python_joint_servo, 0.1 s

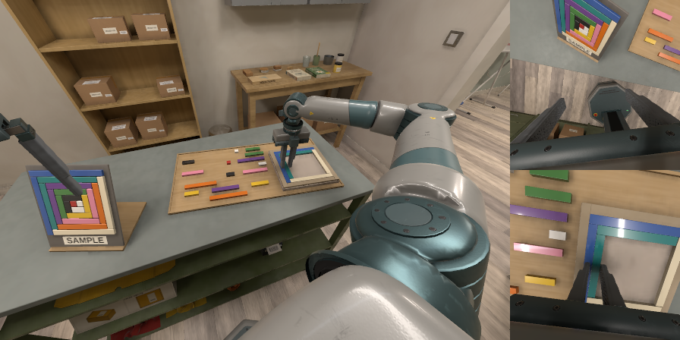R joints 62 80 -67 107 -96 86 55, 488 -533 904, 0 1 -100, -48 -88 -1, 23. L joints 115 33 -87 112 -64 97 -99, 494 123 1183, 0 0 -100, 0 -100 0, 128. Torso joints 711. Base. Head -40 44. Camera 118 -54 1440, 55 -46 -69, -64 -77 0
right.servo_j([1.079, 1.393, -1.173, 1.875, -1.676, 1.505, 0.964])
right.gripper.move(0.023)
left.servo_j([2.002, 0.584, -1.511, 1.961, -1.122, 1.702, -1.723])
left.gripper.move(0.128)
torso.move(0.711)
base.move(0.000, 0.000, 0.000)
head.move(-0.692, 0.765)

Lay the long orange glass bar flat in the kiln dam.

right.servo_j([1.089, 1.390, -1.168, 1.879, -1.672, 1.524, 0.944])
